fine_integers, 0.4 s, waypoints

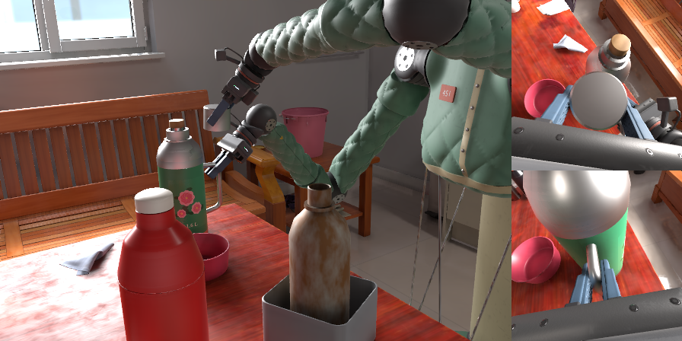R 734 -301 167, 78 8 -62, 9 -100 0, 13. L 737 -204 340, 54 -36 -76, -56 -83 0, 65. Base. Camera 1090 975 573, -34 -89 -29, -93 37 -4
73415,-30063,16697,-27884,-1282,-13424,1347,73668,-20354,33968,26521,-8143,9726,6512,0,0,0

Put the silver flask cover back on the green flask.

73419,-30064,16652,-27911,-1364,-13436,0,80738,-28270,37528,26113,-8284,10128,5531,1,-1,1
